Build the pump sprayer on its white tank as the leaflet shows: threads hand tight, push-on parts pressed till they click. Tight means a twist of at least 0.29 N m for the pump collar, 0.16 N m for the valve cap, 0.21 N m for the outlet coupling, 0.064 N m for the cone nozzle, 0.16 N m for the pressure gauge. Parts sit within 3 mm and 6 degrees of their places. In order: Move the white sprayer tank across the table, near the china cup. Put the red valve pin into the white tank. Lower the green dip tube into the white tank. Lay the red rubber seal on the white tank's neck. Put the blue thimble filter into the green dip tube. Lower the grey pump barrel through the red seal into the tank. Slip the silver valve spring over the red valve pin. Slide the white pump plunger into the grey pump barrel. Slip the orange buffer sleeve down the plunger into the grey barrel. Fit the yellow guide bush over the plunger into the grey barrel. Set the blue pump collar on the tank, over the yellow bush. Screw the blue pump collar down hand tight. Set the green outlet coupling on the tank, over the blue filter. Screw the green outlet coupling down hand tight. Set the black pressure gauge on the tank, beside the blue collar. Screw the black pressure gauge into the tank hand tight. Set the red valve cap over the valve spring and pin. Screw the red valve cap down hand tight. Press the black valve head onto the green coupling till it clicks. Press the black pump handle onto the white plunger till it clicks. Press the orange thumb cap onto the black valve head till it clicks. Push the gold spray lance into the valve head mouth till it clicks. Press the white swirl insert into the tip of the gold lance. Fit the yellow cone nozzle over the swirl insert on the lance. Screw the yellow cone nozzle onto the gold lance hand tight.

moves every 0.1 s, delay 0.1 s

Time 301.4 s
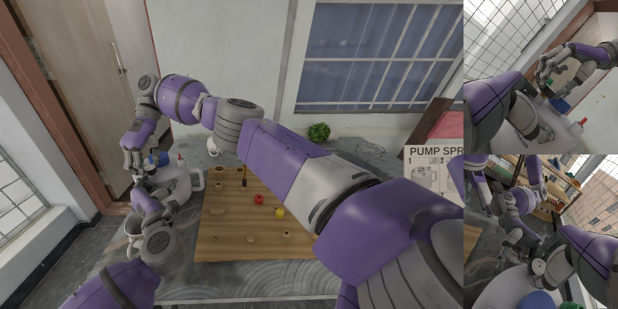C531 R438564342500600500465500406032t515523624i524570625m506570625r490540565e502526325 L444576341507513599597520490042t515492625i515415625m506456574r490460566e430581228 E452531

R501500501500546500500t502518496i498490498m500491498r500500497
R500500501500552501500r500500497e559496513
R500500500500552501500
R500500500499550501500i499490498r500500497
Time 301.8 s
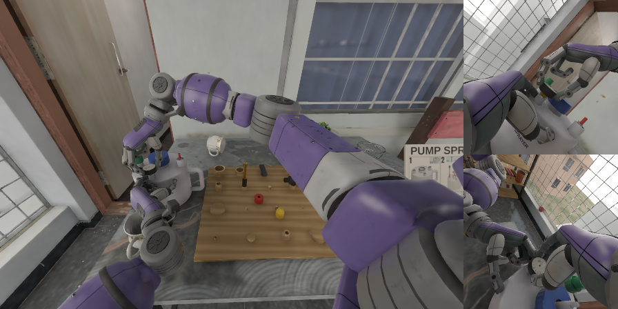C531 R439564342501600501416501446030t515525624i524570625m506570625r490540561e524525333 L444575341507513599597520490042t515492625i515414626m506456574r490460566e430581228 E452531

R500500500499547501500
R500500500500545501500t502516496i499491498m499492497r500501497 Li498503499
R500500500501545501500t502514496i499492498e506482497
R500500500501546500500t502513497m500493498
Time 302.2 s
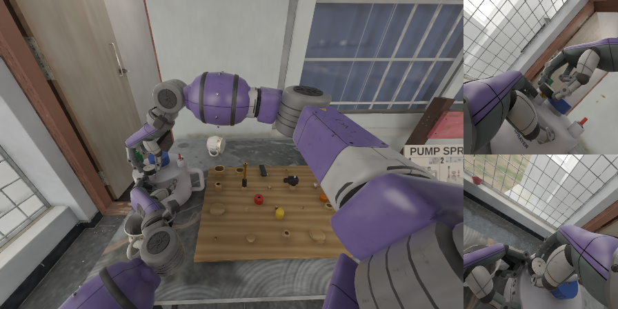C531 R439564342501600500403501523030t515524624i524570625m506569625r490541558e537519333 L444576341507513599597520490042t515492625i515414625m506456574r490460566e430581228 E452531

R499500501500543500500i499493498m500494498r500501499
R499500501500526501500t502515497i498492498m500493498
Rt502516496r500501499
R500500501500501500500r500501499 Li498502500
